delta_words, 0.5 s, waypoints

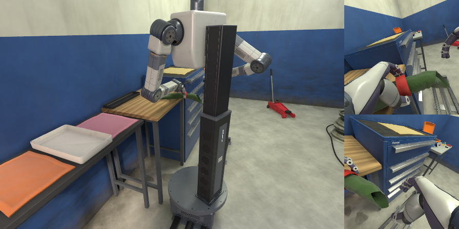R 283 470 1477, -40 92 -3, -9 0 100, 68, tips 15 5 124, 24 88 125, 6 88 126, -10 40 65, -22 39 59. L 94 477 1460, 35 88 32, 8 31 -95, 51, tips 15 -12 125, 24 -78 125, 6 -78 126, -10 -43 56, -22 -42 51. Base. Camera 1343, -1 41 91, 100 3 0

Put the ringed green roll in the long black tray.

R left 41 up 37 near 4 tipright 2 open 1t500500500i500500500m500500500r500500501l500500500 L up 2 close 15t502464492i499517497m500519495r500501500l501500500 B500500500
